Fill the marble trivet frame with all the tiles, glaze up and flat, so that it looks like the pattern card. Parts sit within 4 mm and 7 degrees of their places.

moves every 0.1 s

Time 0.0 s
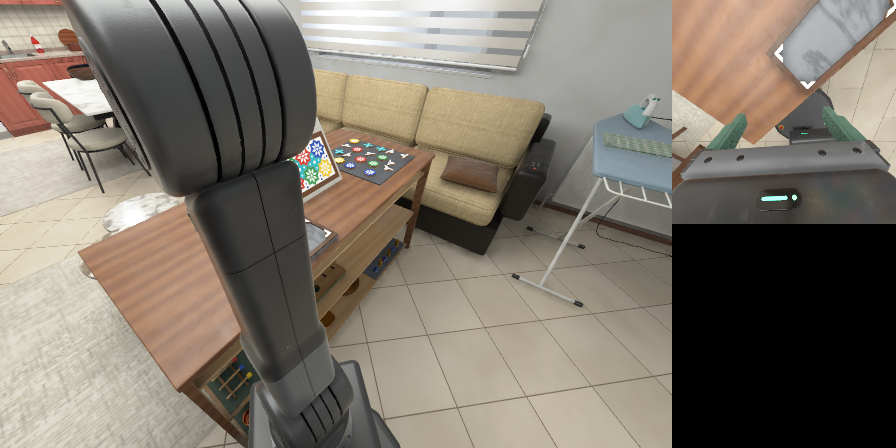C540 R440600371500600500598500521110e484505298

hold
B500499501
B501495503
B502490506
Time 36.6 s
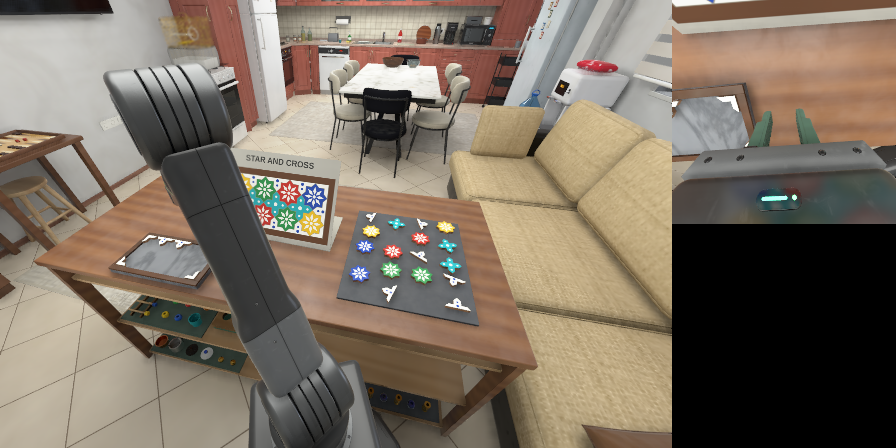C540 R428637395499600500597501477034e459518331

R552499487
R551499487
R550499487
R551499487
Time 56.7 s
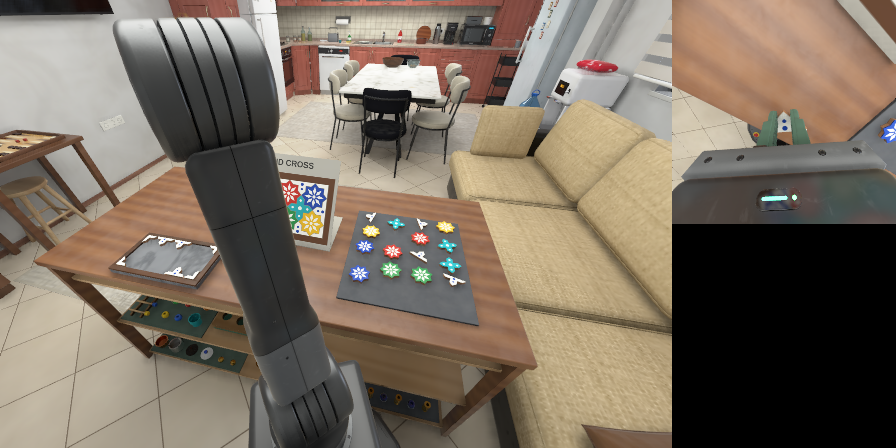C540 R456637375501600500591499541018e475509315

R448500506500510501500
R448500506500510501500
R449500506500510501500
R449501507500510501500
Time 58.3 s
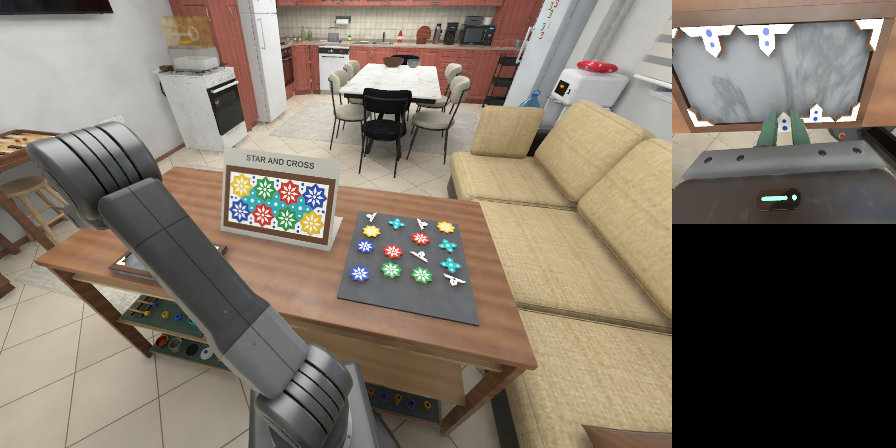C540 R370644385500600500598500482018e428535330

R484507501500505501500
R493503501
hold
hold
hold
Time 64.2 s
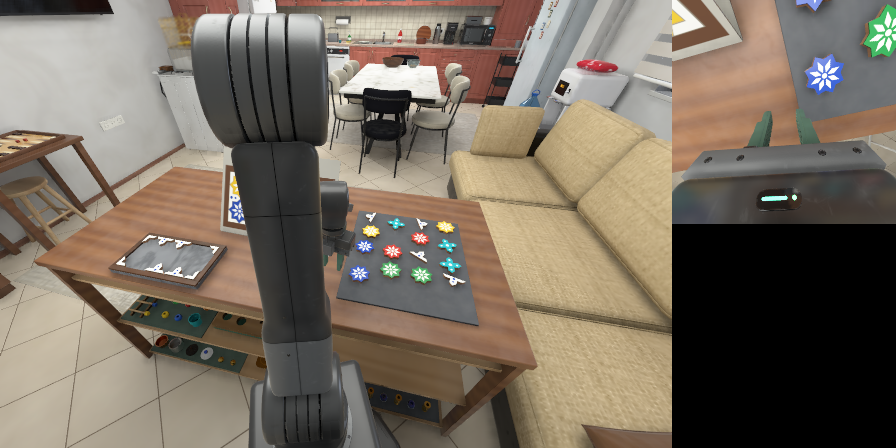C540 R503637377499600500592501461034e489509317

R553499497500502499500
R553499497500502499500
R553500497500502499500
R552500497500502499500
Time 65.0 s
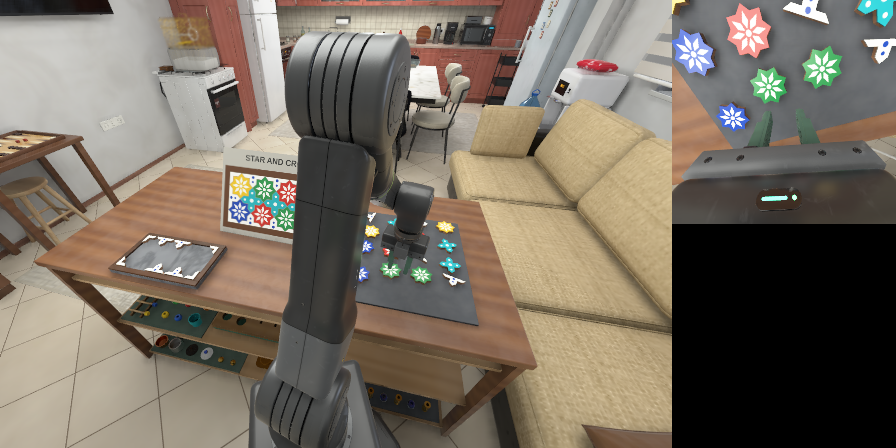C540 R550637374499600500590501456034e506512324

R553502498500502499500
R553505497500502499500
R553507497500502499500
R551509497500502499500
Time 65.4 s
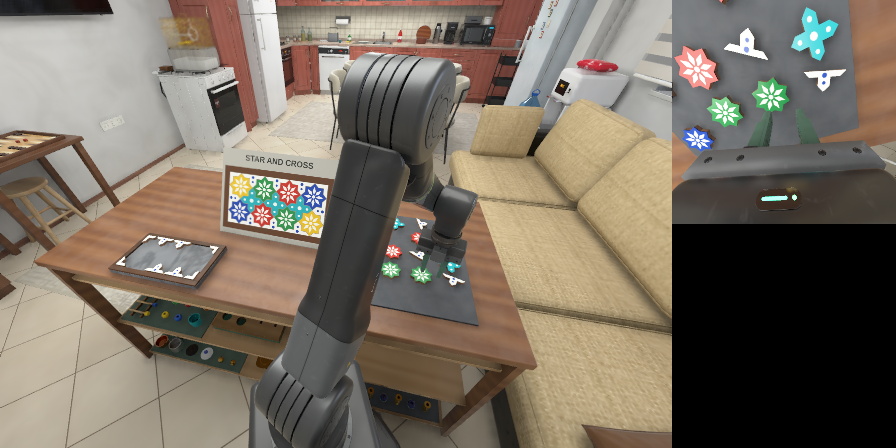C540 R573640372499600500588501453034e519517329

R545511497500502499500
R537512498500502499500
R526510499
R517507499500501499500
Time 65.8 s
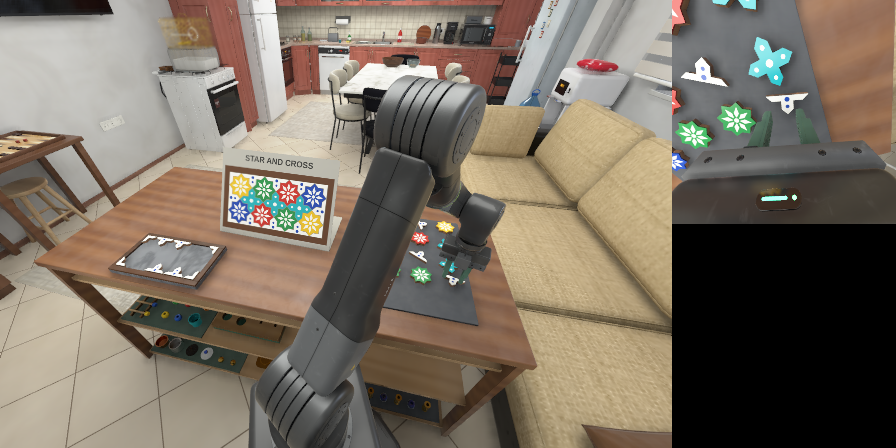C540 R587644371499600500587501451034e530523333

R508503499
hold
R499499500
hold
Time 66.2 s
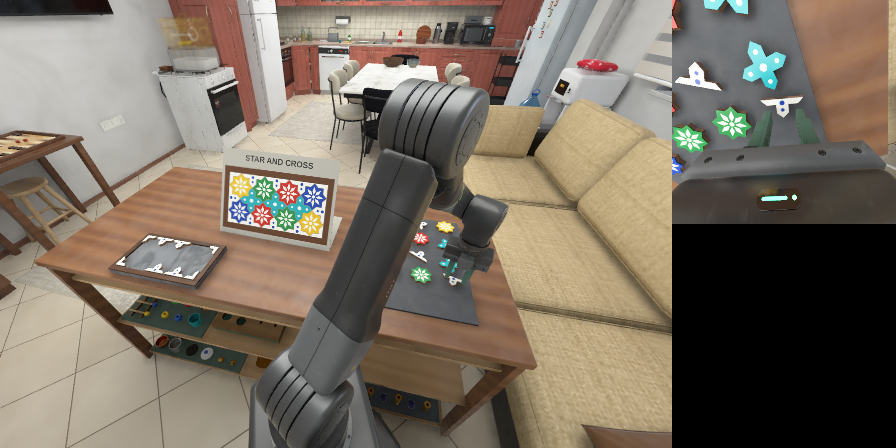C540 R589645371499600500587501451034e532524334

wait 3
R498500500
hold
hold
R499499499
hold
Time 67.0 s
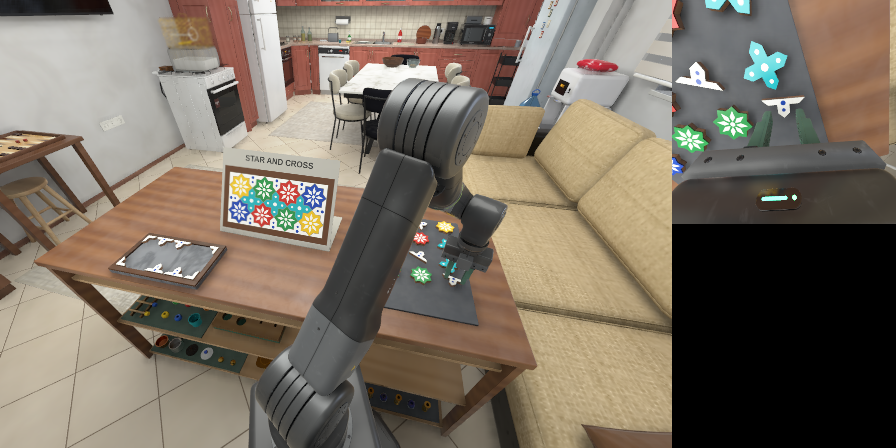C540 R588645371500600500587500451034e532524334

R499502499
R499507499
R499510500
R499510500
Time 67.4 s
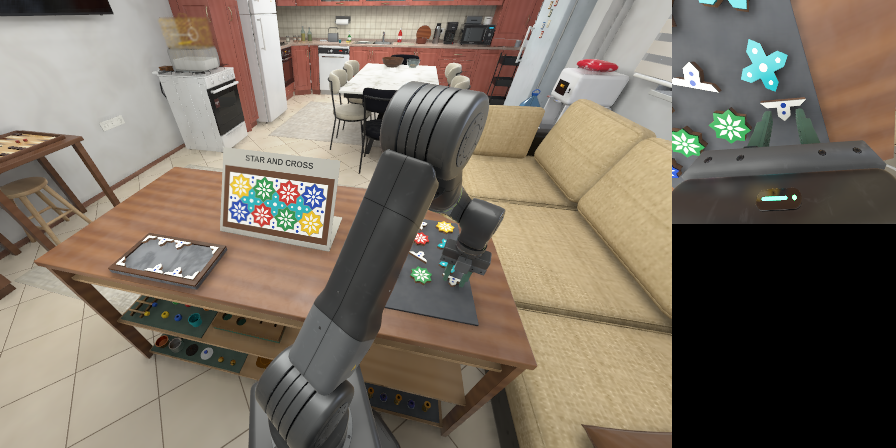C540 R588649371499600500587501451034e533525335

R500508500
R500506499
R499503499
hold
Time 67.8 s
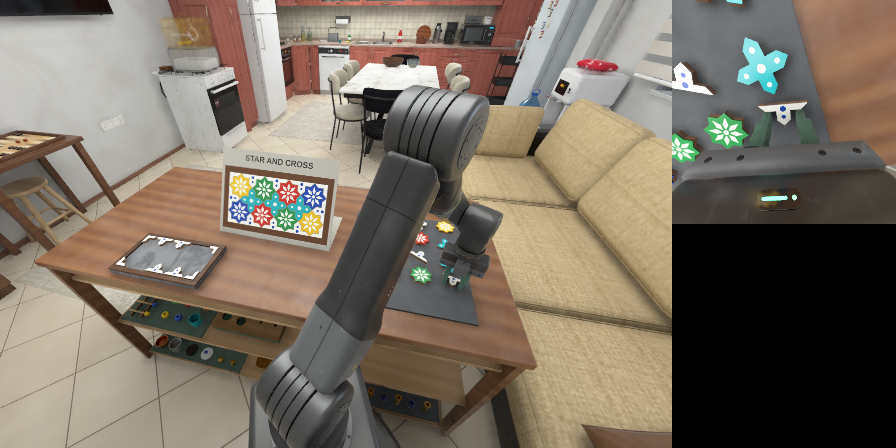C540 R588651371499600500587501451034e534526336

hold
R500499500500500499475
hold
R499499499500500500500
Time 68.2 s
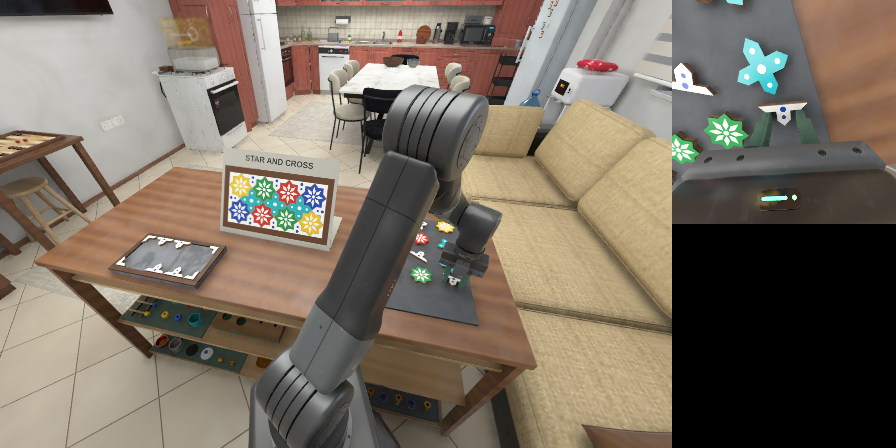C540 R588651371500600500587500451028e534526337

hold
hold
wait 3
R500491500
R498481500
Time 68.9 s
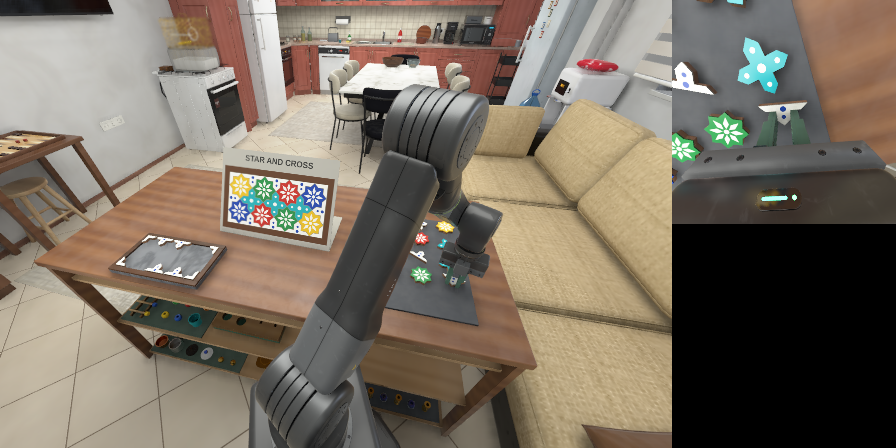C540 R588650371500600500587500451018e533525336

R490474501500499500500
R481473503
R470478504500498500500
R462485505
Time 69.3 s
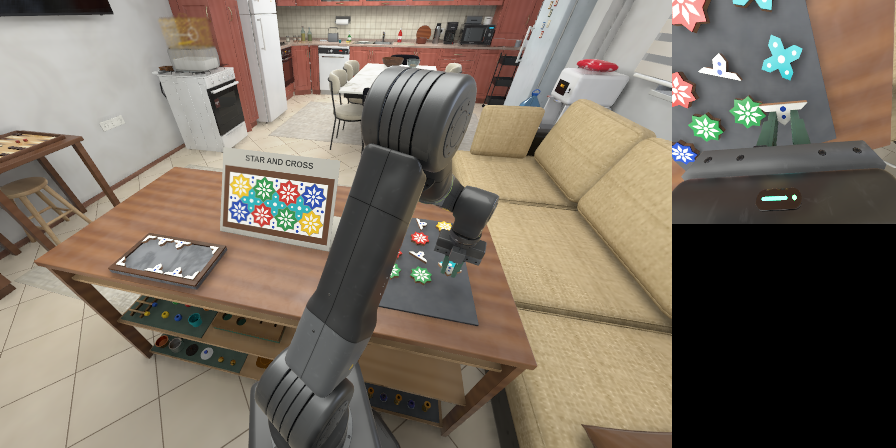C540 R581639373500600500588500452018e524519331

R454492507500498500500
R449497508500497501500
R447499508
R446499508500498500500
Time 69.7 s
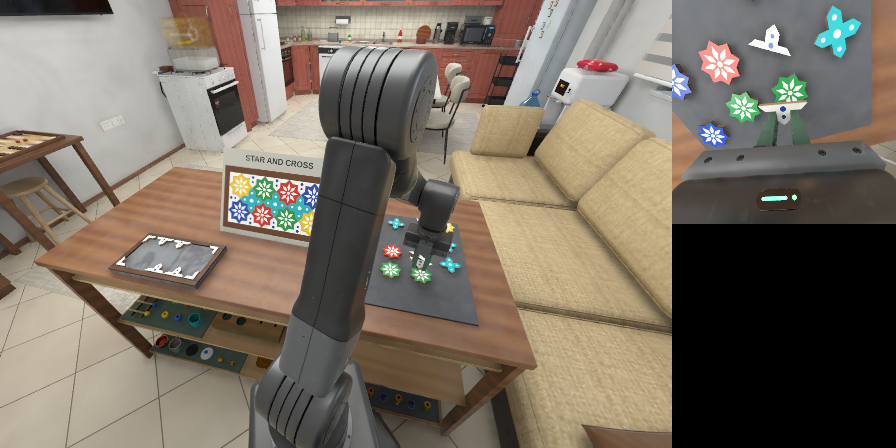C540 R559637376500600500589500455018e512514328

R446500508500498500500
R447500509500498501500
R447499508500498501500
R447499508501498501500
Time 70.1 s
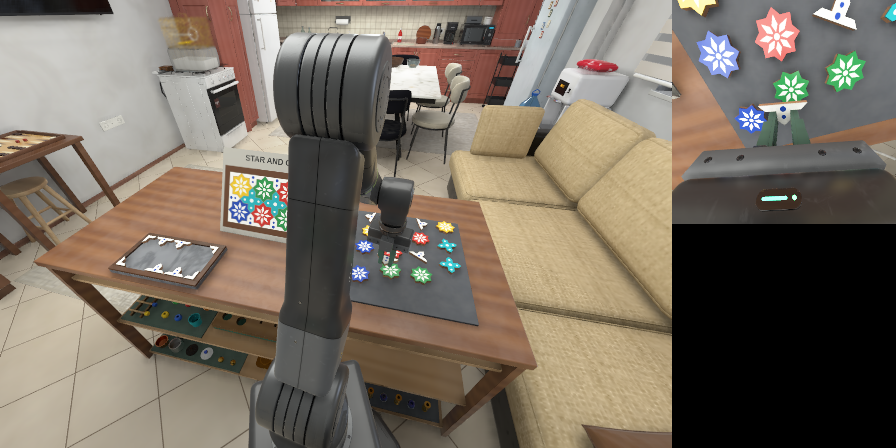C540 R536637380500600499591499458018e502512326

R447499509501497501500
R446500508
R446500508500498500500
R447500509500498500500
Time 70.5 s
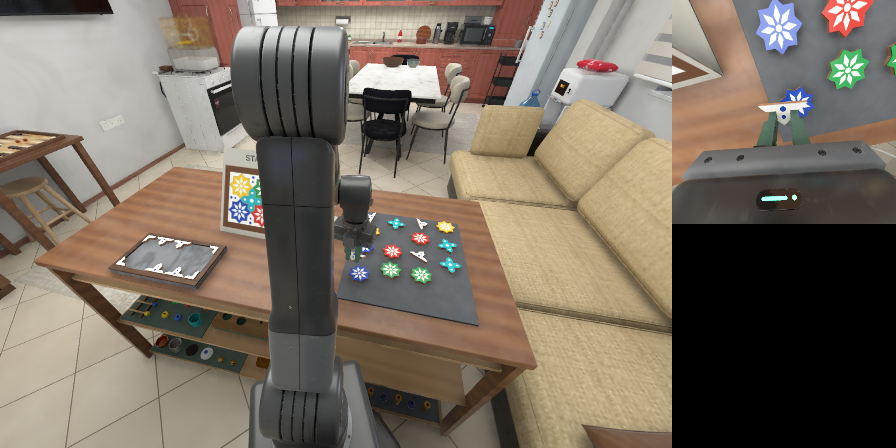C540 R512637384501600500592499461018e492511324

R447499509500498501500
R447499509500498501500
R447499509500498501500
R447500509500497501500
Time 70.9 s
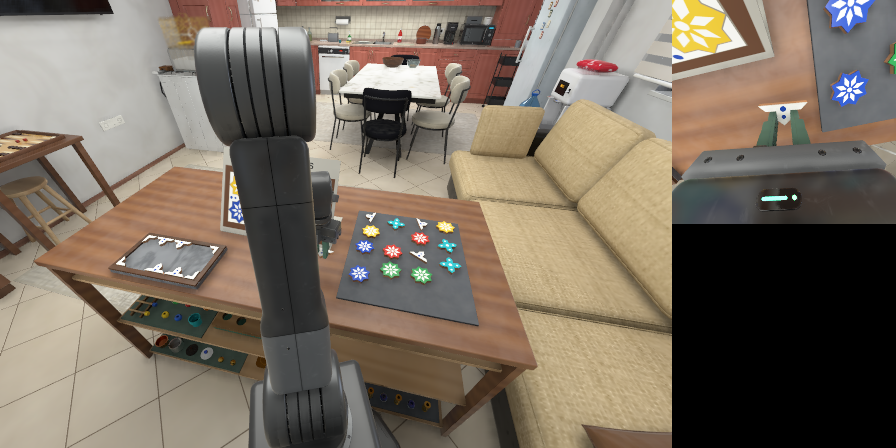C540 R489637388501600500593499464018e484511325

R447500509
R447500509501498501500
R447499509501498501500
R447499509500498501500
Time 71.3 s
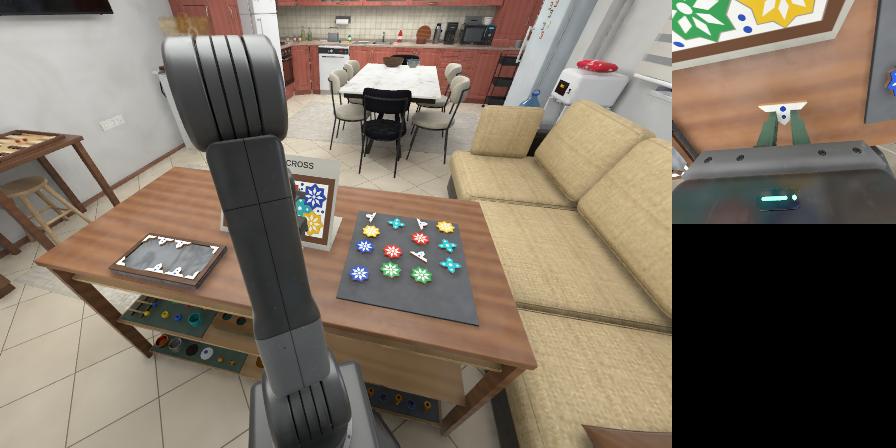C540 R466637392501600500594500467018e475513327

R447500509500498501500
R447500509500498501500
R447500509500497501500
R447500509
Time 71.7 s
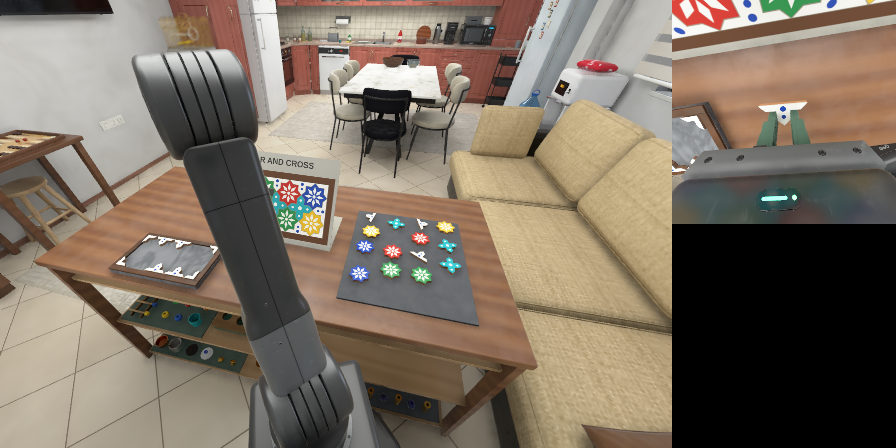C540 R442637396500600500596500470018e465516330

R447499509500498500500
R448499509500498500500
R448502508500498501500
R448504508500498501500
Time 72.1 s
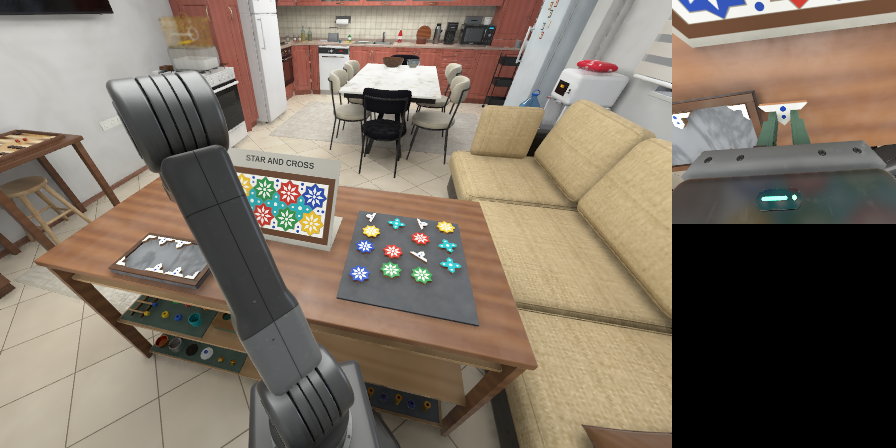C540 R419638400501600500596499473018e453523335

R448507508500498501500
R450509508501498501500
R456510507501497501500
R464510505
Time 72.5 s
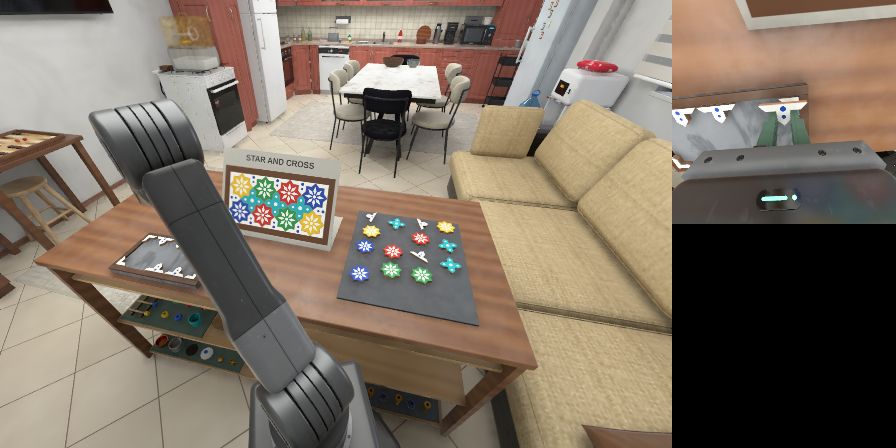C540 R397642403500600500597500477018e440532339

R474508504500498501500
R483506503
R492503501
hold
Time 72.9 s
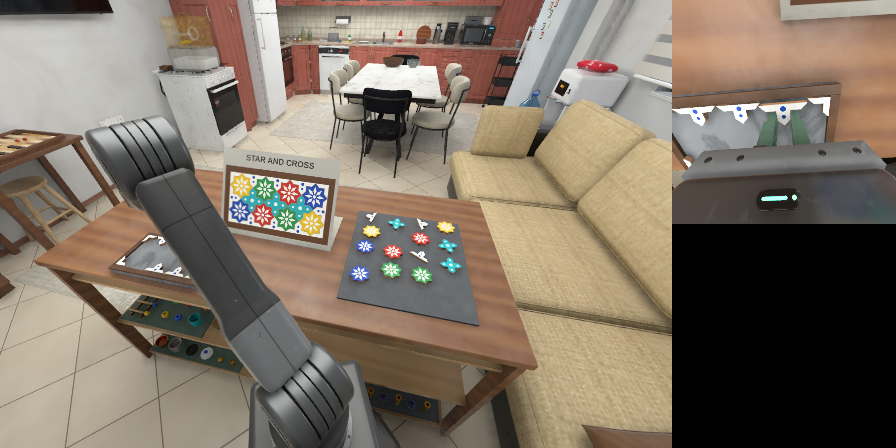C540 R388645405500600500598500478018e435537341

hold
hold
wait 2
R503499499
hold
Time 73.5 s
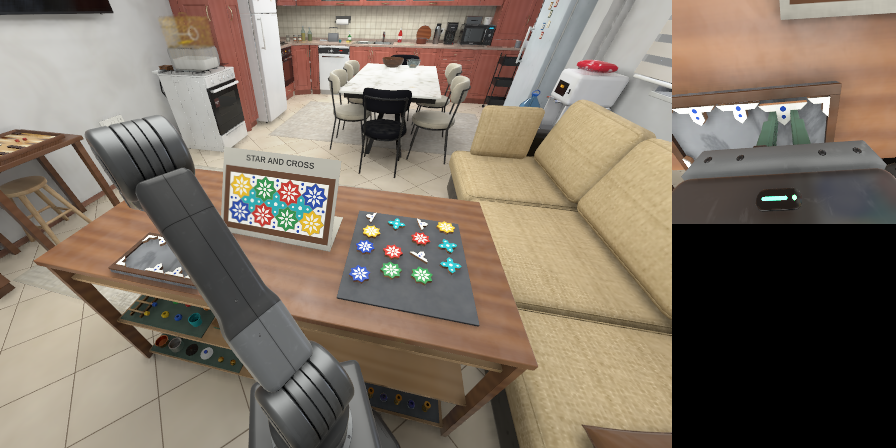C540 R389645404500600500598500478018e435537341

hold
hold
R501502499
R500505499
R500507499
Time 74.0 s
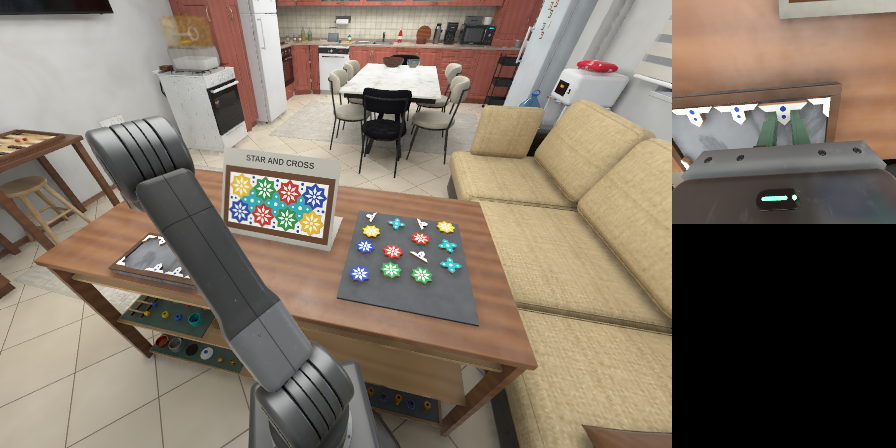C540 R389646404500600500598500478018e434537341

R501506500
R501505500
R501503499
R501501499
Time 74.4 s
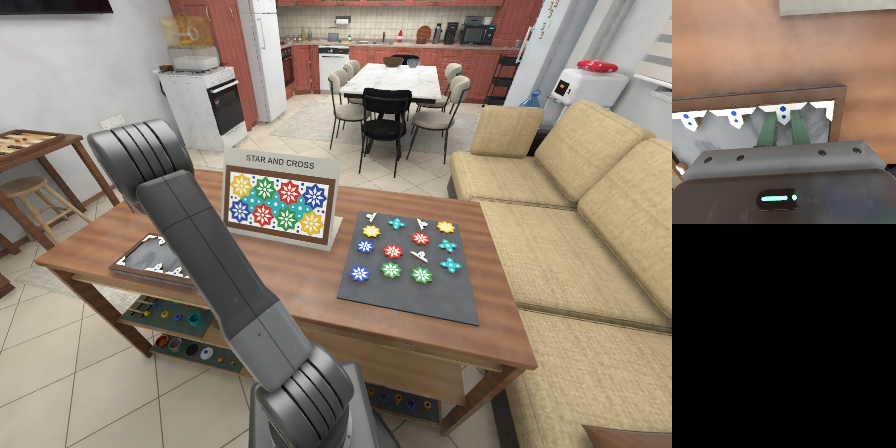C540 R389649404500600500598500478018e434538342

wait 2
R501499500500500500510
R501499500500500500508
hold
R501499499
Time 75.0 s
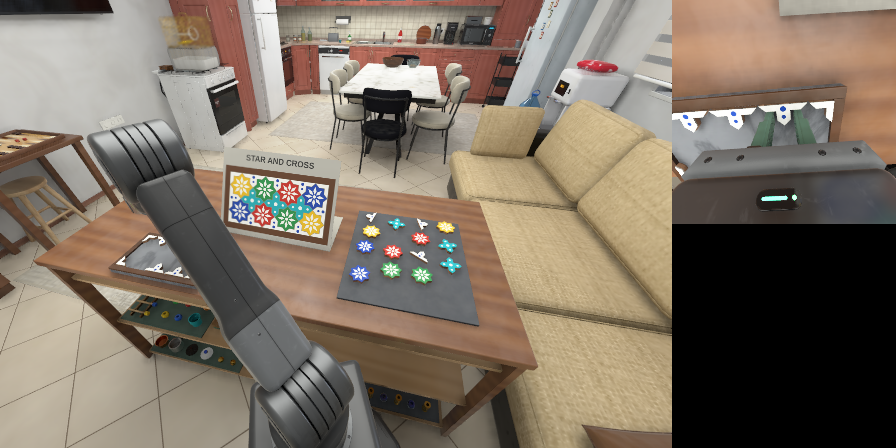C540 R389649405500600500598500478028e433538342

hold
hold
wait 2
R501490499
R502481499500500500508
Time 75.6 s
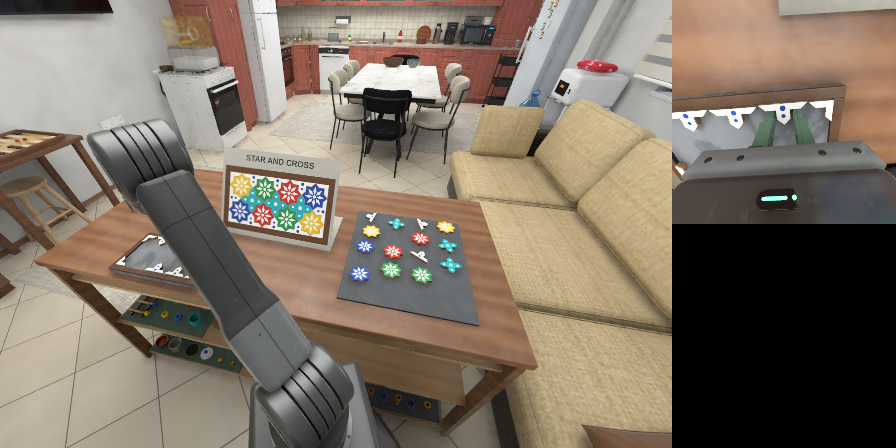C540 R389648404500600500598500478026e434538341

R509475500500498500500
R518474501500495501500
R528476501501492501500
R536480500501490501500
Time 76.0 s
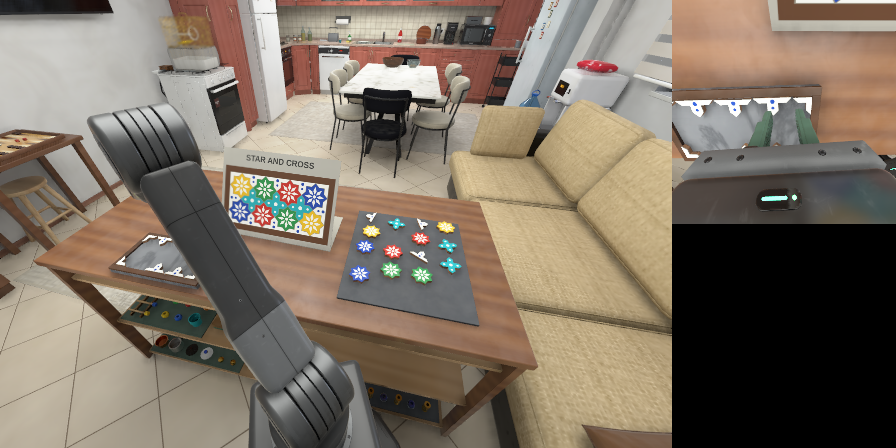C540 R396637405499600500599501485034e441531338

R542484498501490501500
R547486497501490501500
R549487495501490501500
R549487494501490501500
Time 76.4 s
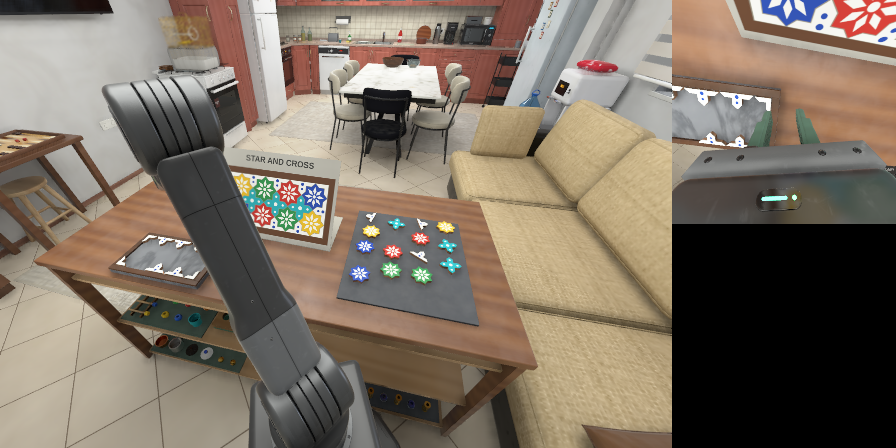C540 R415631404497600502600503501034e454522334

R549487493501490500500
R549487493501490500500
R549487492501490500500
R549487491500490501500
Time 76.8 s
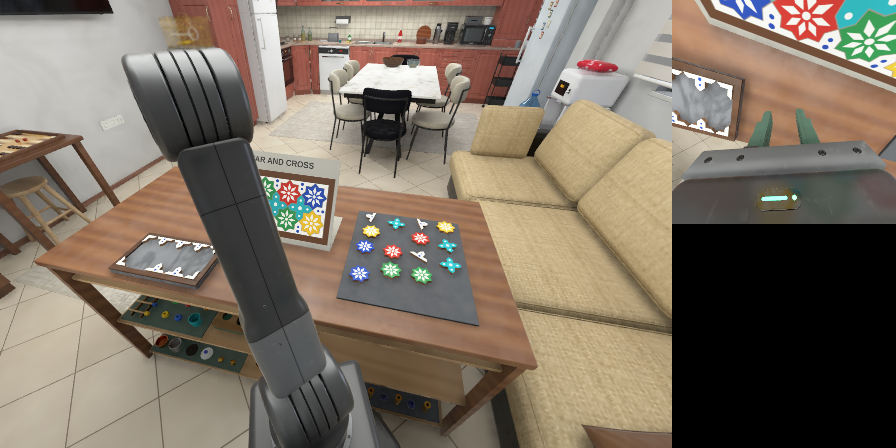C540 R437625401495600503598504517034e467515327

R548488492500490501500
R549489493501490500500
R549489494502490500500
R549490495501490500500
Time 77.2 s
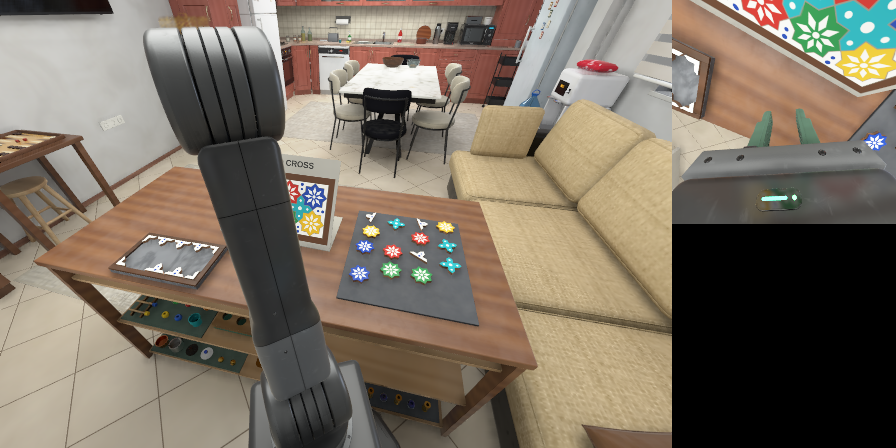C540 R458620398493600503595506532034e477510320

R549491497501490500500
R550492499501491500500
R550494502502491500500
R550496505502490500500
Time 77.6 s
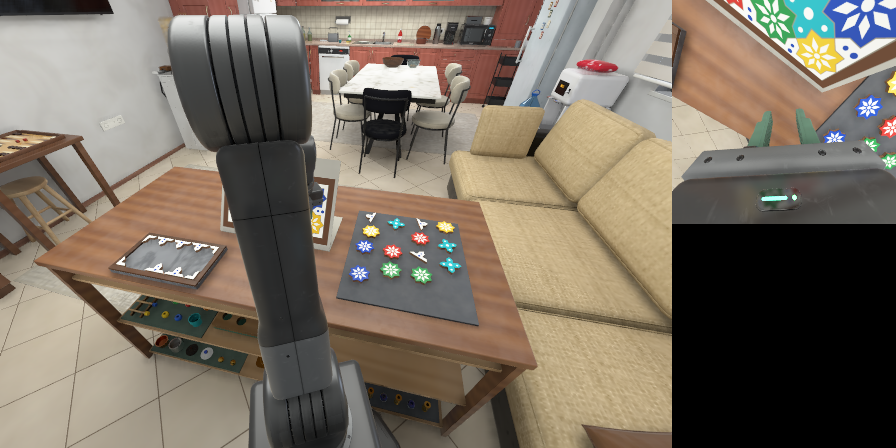C540 R480617398491600504589506546034e485509317

R549498509501490500500
R548500514501490500500
R546504519502490500500
R543506523502490500500
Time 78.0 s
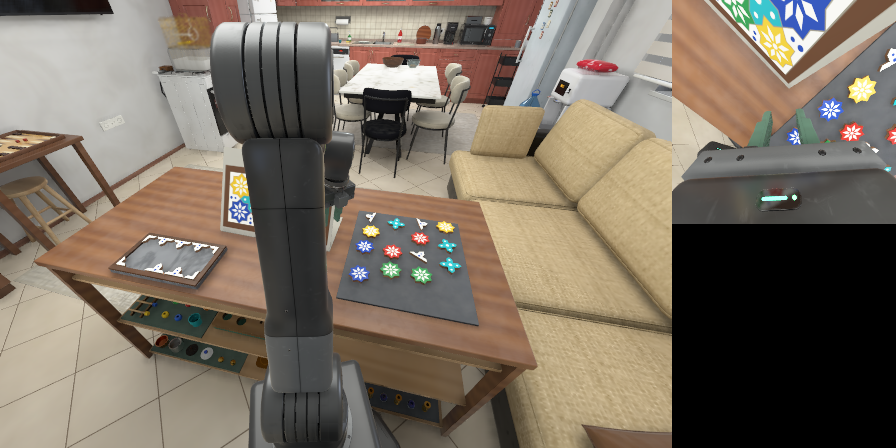C540 R501617403489599505580506560034e491510323

R540509527502490500500
R537511531502490500500
R534513534502490500500
R530515537502491500500
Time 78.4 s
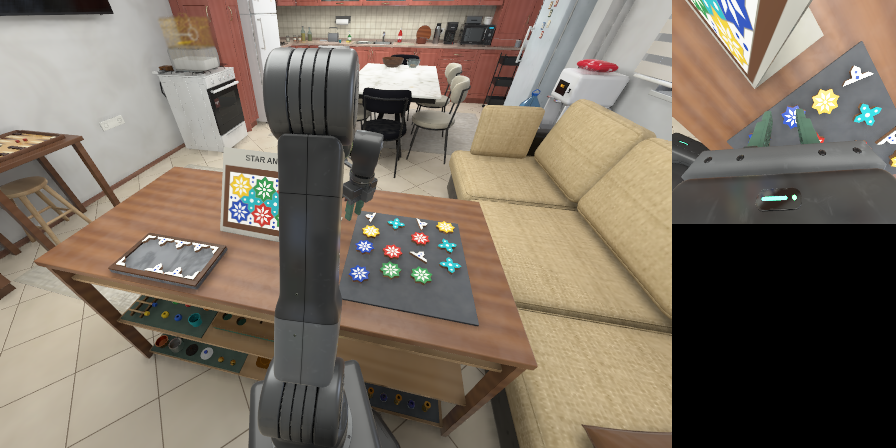C540 R518622417488599506570505572034e498517338

R526518538502491500500
R524521539502490500500
R521525541503490500500
R518527541503490500500
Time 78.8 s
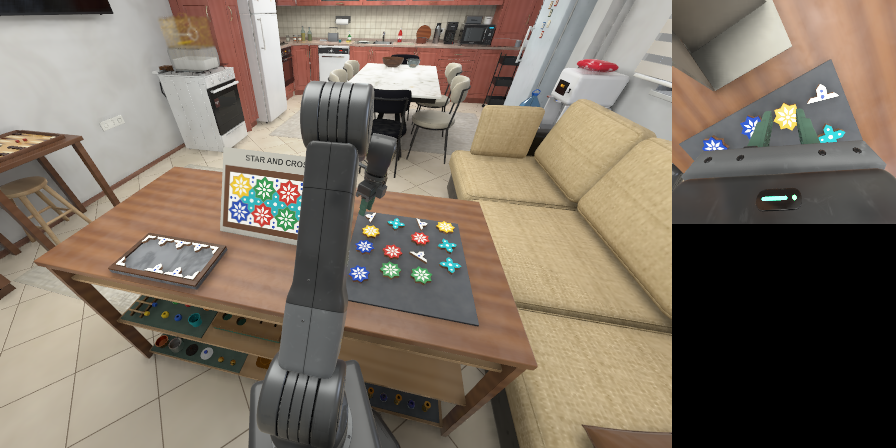C540 R529632435486599506558503581034e505529356

R514527536503490500500
R510525529503491500500
R506519521502493500500
R504513514502495500500
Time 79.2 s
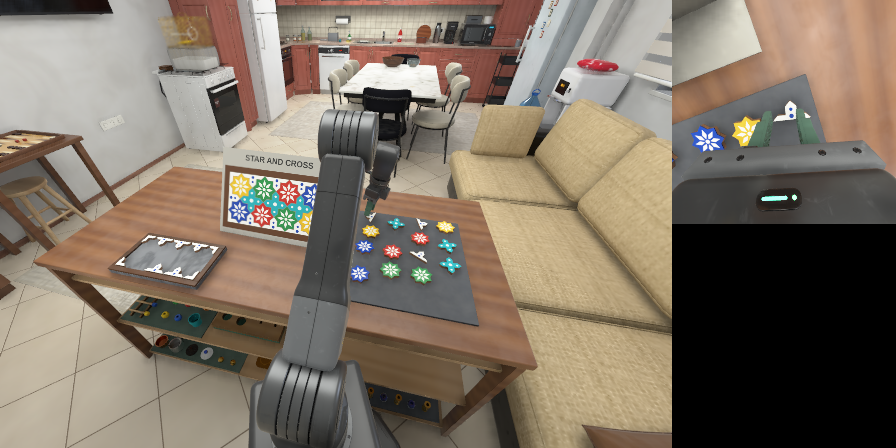C540 R534643448485599507546501589034e509542369

R501506507
hold
R499499499
hold
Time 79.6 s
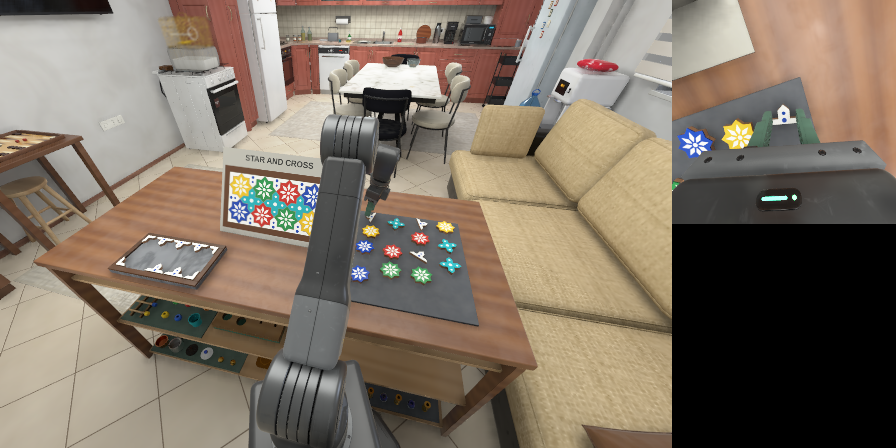C540 R535645450484598508545500589034e510544370

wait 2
R498498499
hold
R498499499
hold
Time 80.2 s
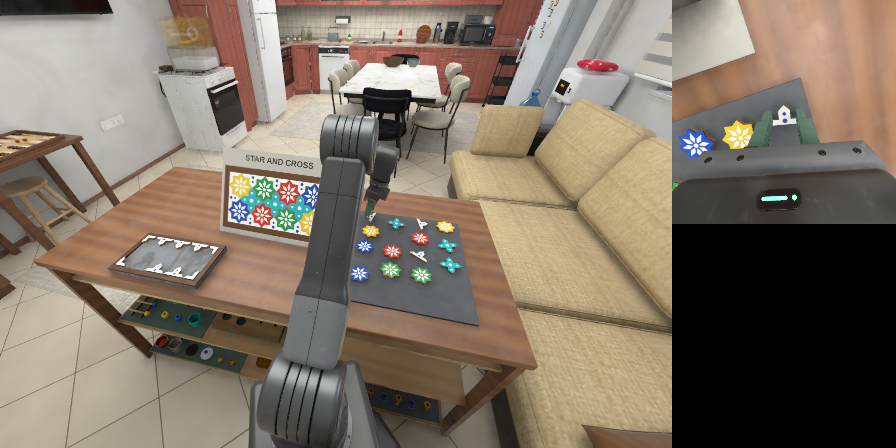C540 R534645450484598508545500589034e509544370

hold
hold
R499504499500499500500
R499509499
R499511500
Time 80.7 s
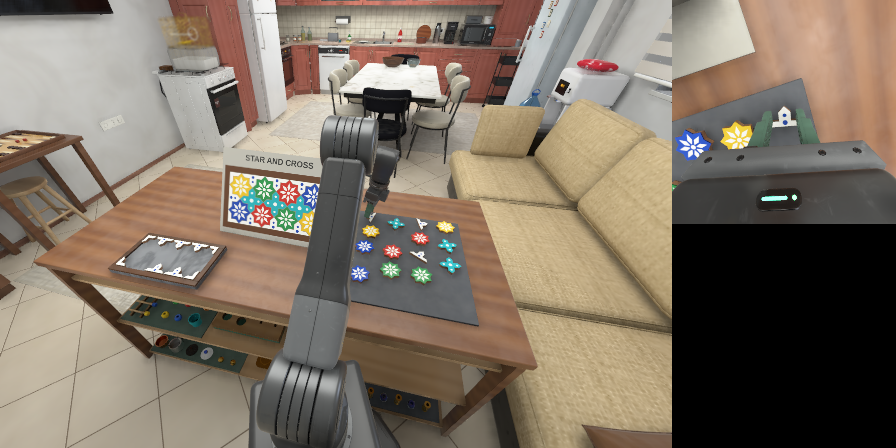C540 R534647450484598507544500590034e510545371

R499509500
R499506499
R499504499
hold
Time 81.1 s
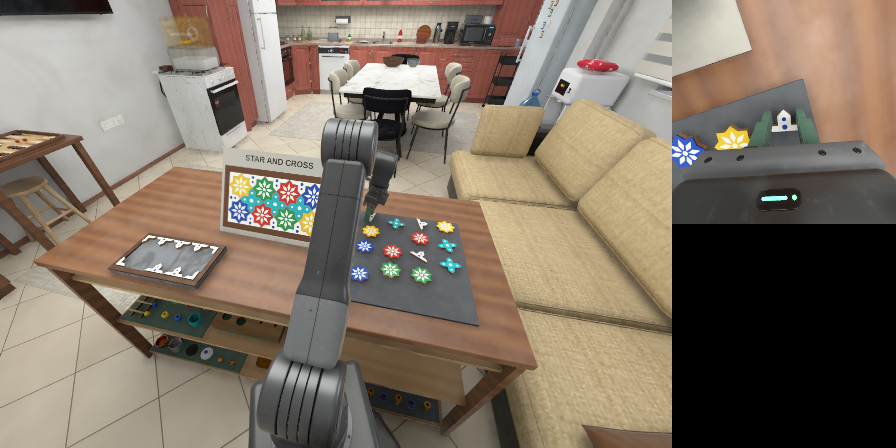C540 R534651450484598507544500590034e510546372

R500500499
R500499499500500500475
hold
hold
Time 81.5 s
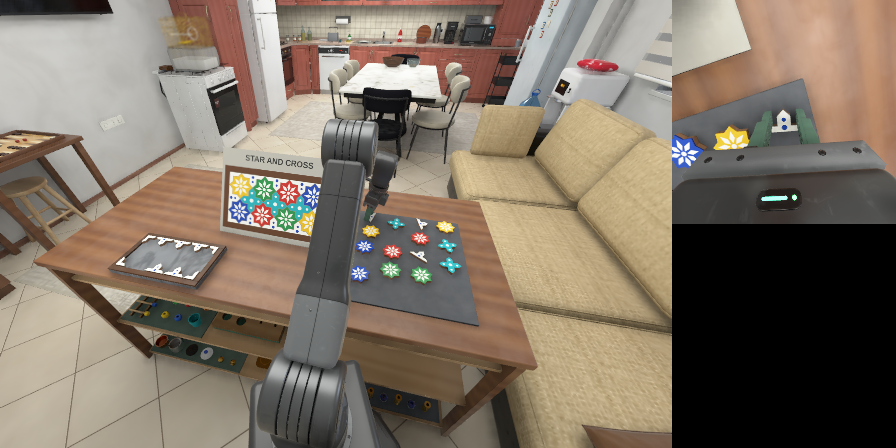C540 R534651450484598507544500590023e510547372

hold
hold
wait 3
R499490499
R499480497
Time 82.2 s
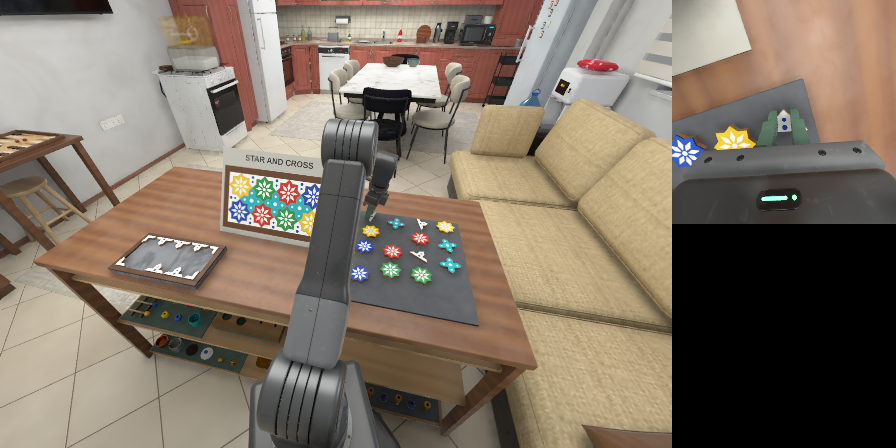C540 R534650450484598507544500590018e510546372

R498473490500499500500
R496470482
R493473472500498500500
R491479464
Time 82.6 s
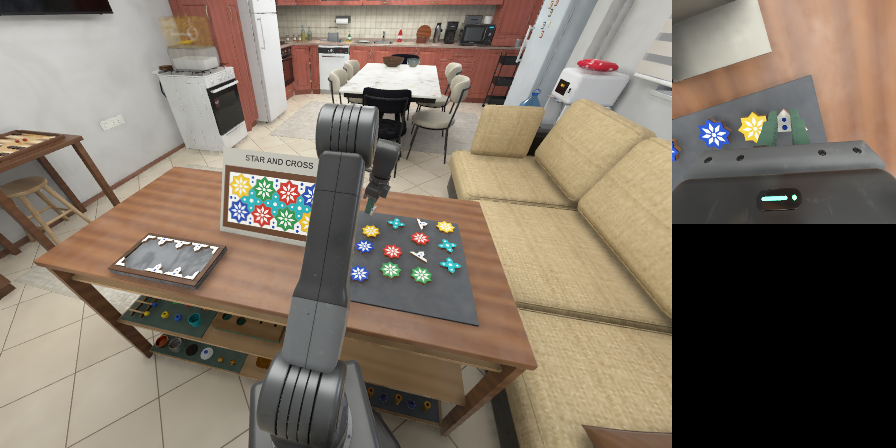C540 R533638443484598507542500591018e508536364

R487487457500498500500
R484492453
R480493452499498500500
R477493454499498500500
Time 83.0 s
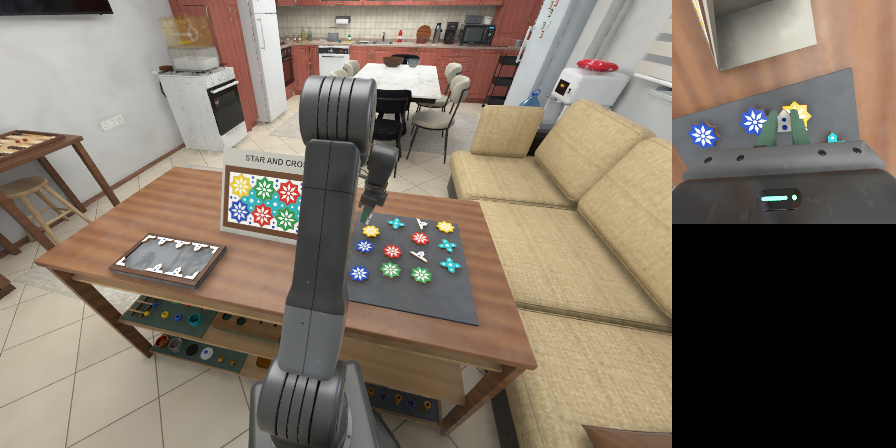C540 R526634424484598507540500592018e503524349

R474493456500498500500
R470494458500498500500
R466494461499498500500
R462494465499498501500
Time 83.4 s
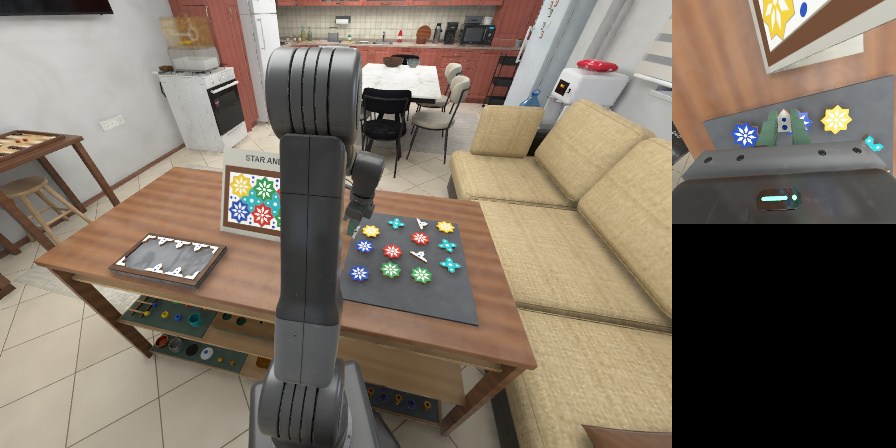C540 R513631405484598506537500593018e497515334

R459495471500498501500
R456496475500498500500
R453497480500498500500
R451497484499498501500
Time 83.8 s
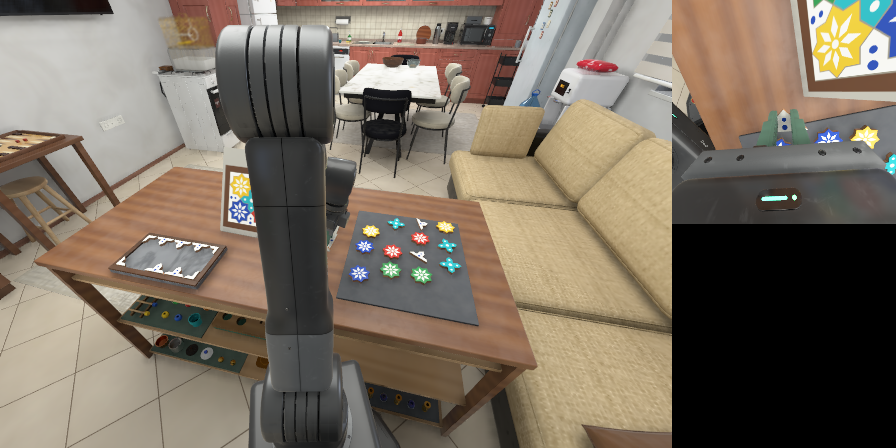C540 R494630395484598506534500594018e490510323

R450498488499498501500
R449499492500498501500
R449500496500498501500
R449500498500498500500
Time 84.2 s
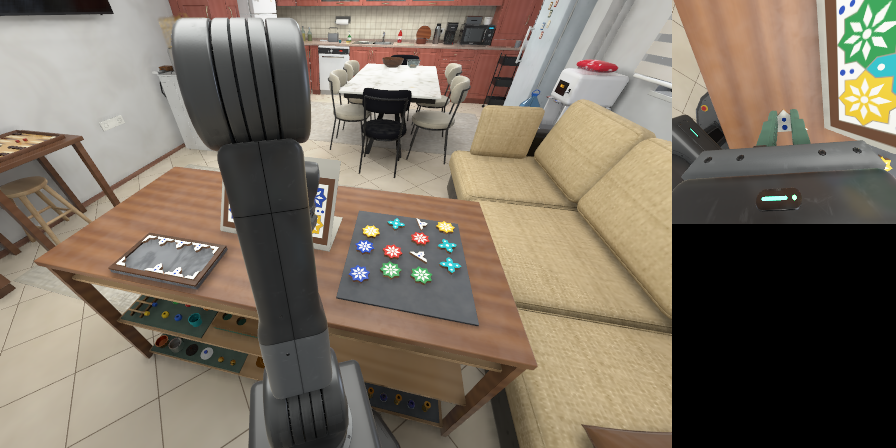C540 R471629391483598505532500595018e483509319

R449501500500498500500
R449501501500498501500
R449502503500498501500
R449503503500498501500
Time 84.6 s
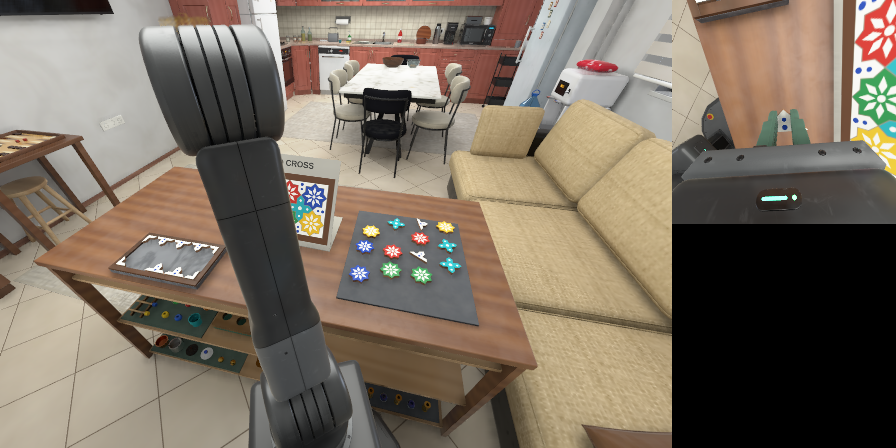C540 R449630391484599504529501596018e475511321

R448504503500498501500
R449504503500498501500
R449507502500498501500
R449510501501498501500
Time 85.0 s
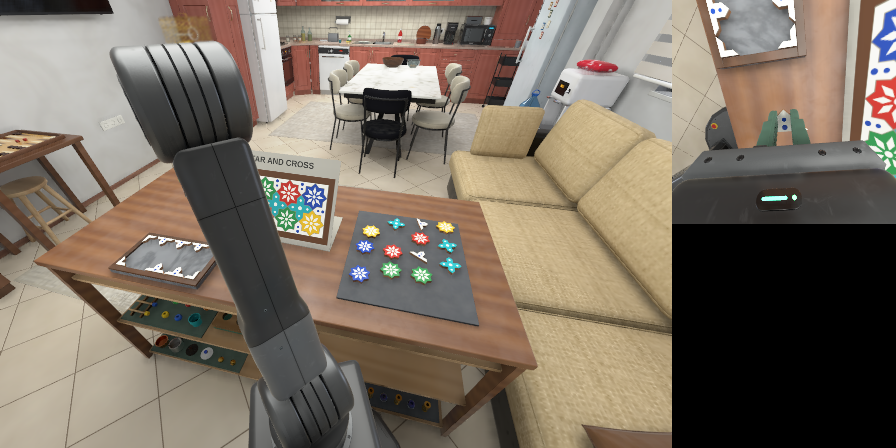C540 R426633392483599504526501597018e464514325

R450514500501498501500
R452516498500498501500
R457517497500498501500
R465517496
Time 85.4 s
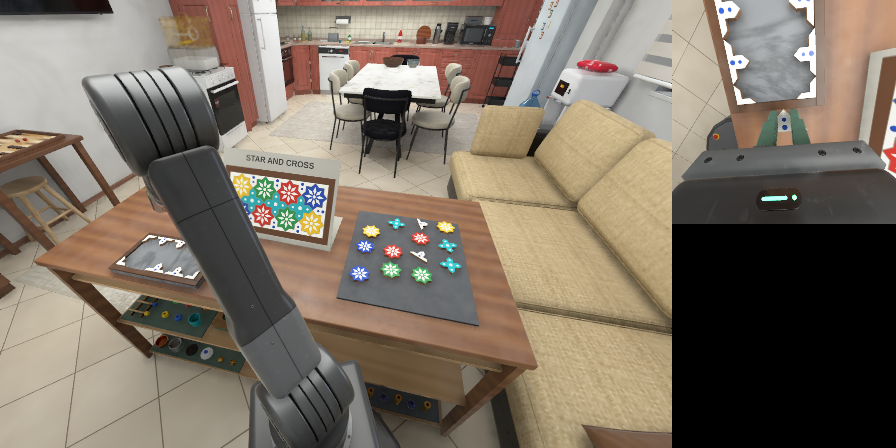C540 R405640391483598504523500597018e452521330

R476514496500499500500
R485509497500499500500
R493504498500499501500
hold
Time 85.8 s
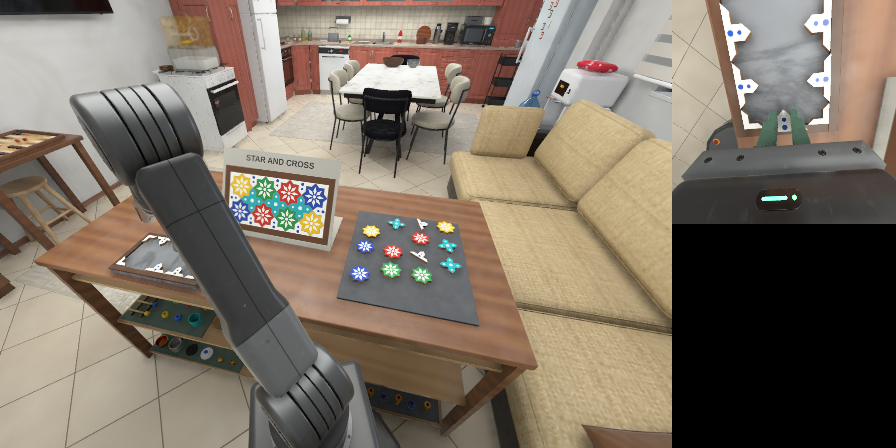C540 R397645390483598503521501598018e446524331

hold
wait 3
R502499500
hold
R502499499
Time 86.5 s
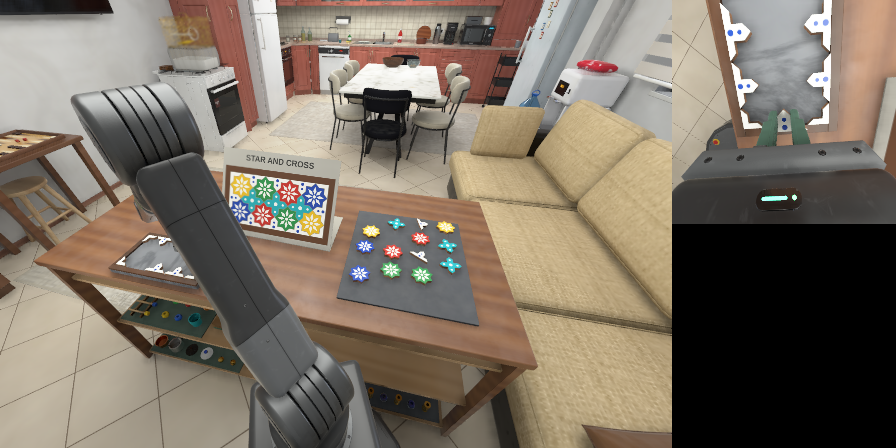C540 R397645390482598503521501598018e446524331

hold
hold
R500502500
R500506500500501499500
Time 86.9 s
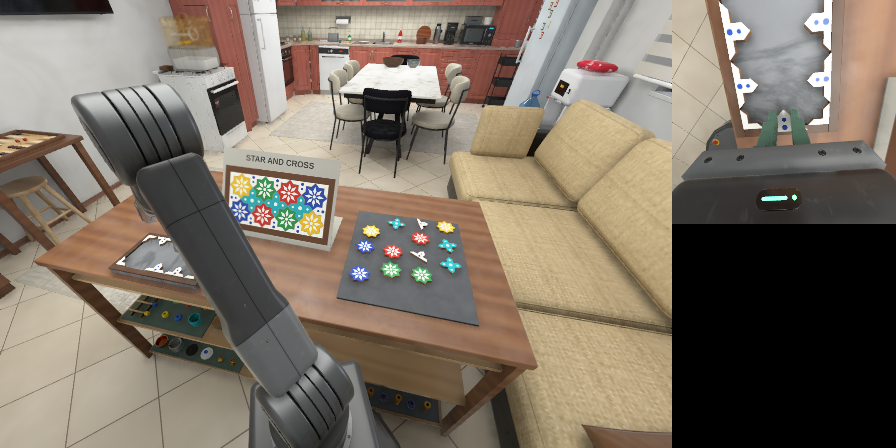C540 R397645391482598503521501598018e446524332

R500507500
R501507500
R501506499
R501504499
